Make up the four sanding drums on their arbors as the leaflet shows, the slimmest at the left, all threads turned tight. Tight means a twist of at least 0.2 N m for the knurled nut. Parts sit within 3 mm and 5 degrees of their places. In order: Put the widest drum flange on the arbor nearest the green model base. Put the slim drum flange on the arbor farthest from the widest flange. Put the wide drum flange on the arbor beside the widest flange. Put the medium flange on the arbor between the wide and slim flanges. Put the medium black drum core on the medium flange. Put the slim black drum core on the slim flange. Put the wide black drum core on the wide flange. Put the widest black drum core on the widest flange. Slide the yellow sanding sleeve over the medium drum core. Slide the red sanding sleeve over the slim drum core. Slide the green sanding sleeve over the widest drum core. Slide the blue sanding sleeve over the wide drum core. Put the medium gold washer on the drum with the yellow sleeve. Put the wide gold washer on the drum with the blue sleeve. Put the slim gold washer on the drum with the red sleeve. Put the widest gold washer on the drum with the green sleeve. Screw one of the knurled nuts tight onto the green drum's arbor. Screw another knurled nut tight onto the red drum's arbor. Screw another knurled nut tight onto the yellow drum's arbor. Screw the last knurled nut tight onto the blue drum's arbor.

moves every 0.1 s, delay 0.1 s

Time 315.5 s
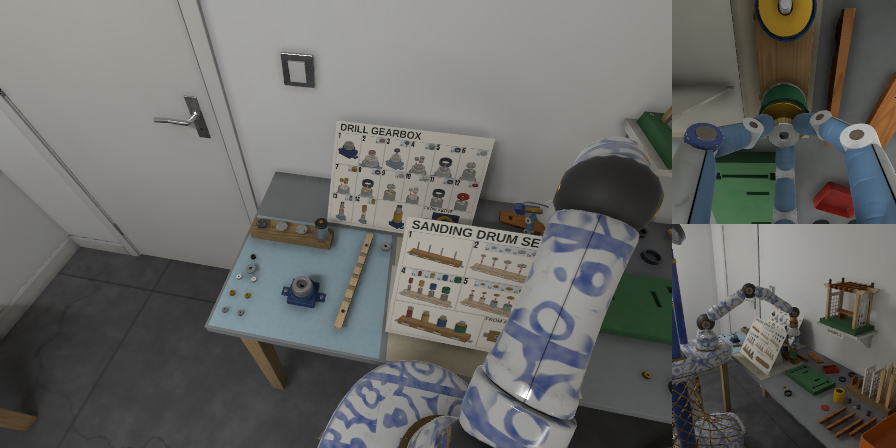C552 R628670370499600500580501560020t500482645i516508646m485510646e578571317

R500499499500560499500e485505510
R500499499500560499500
R499499499500561500500
R499499499501562500500
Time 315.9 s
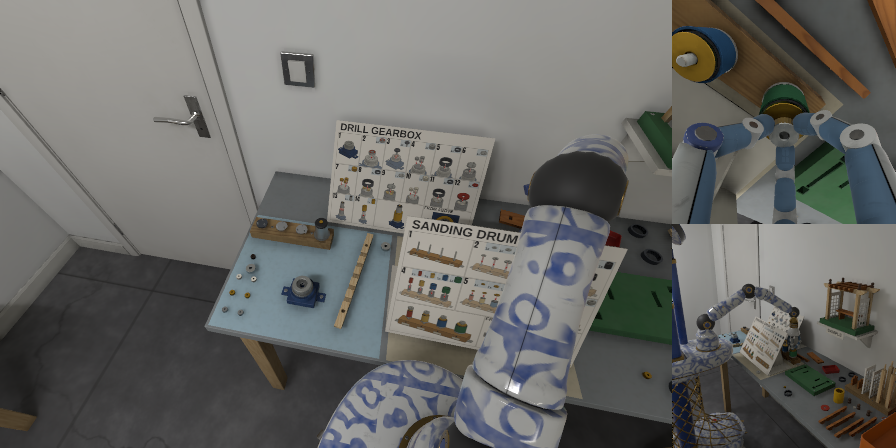C552 R628669370500600500597500476020t500482645i516508646m485510646e572573321

R499499499500560500500i472487481m525480481
R499499499500560500500
R499499499500561500500
R499499499500561500500
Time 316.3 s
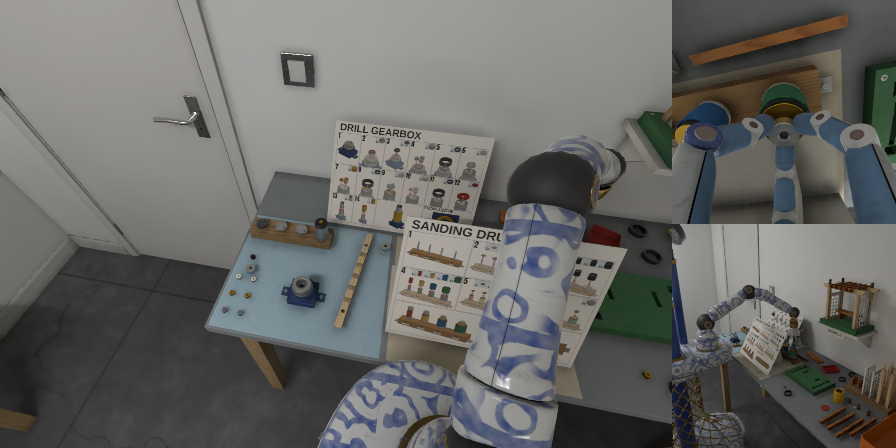C552 R628669370500600500542500409020t500482646i516509646m485510646e568576324

R499499499500561500500
R499500499500561500500
R498500500500557500500e489510509
R498499500500537500500
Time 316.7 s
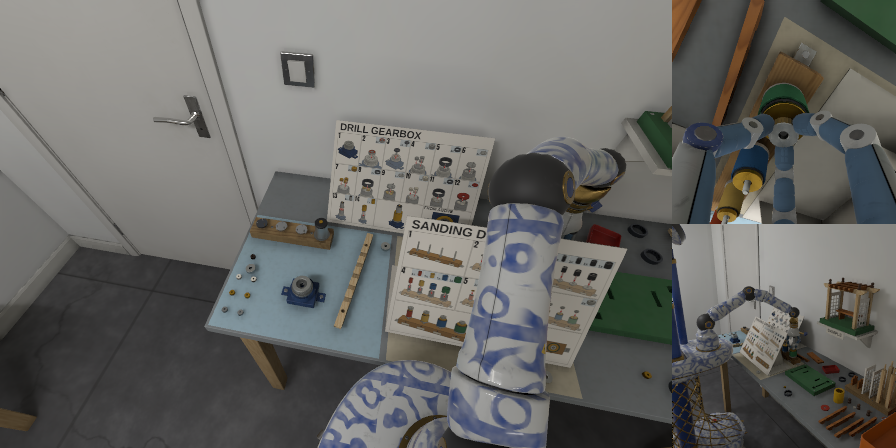C552 R628670370500600500457500410020t500482646i515508646m484509646e564580328

hold
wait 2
Rt500511495i485494492m514490492
Rt500499500i499500500m501500500
Ri501500500m499500500
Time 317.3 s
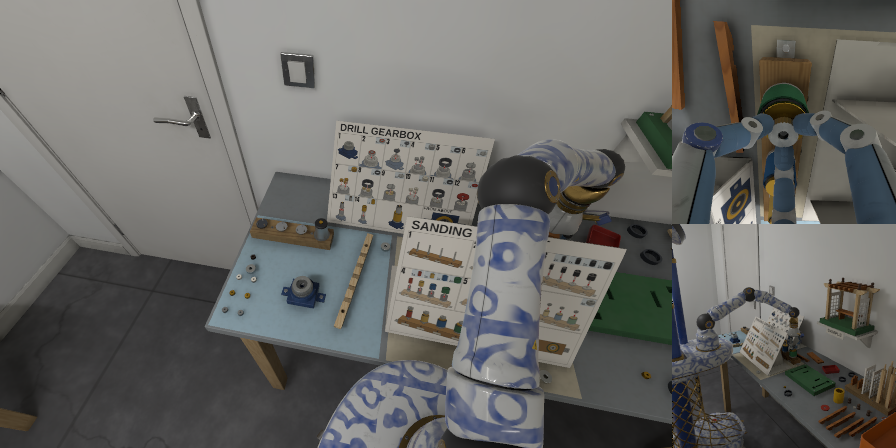C552 R628670370500600500438500422022t500480646i517509646m484510646e563581328

Rt500499500i501501500m498501500
Rt500499499i500501499
Rt500498499i501501499m498501499
Rt500497500i502502500m497501500
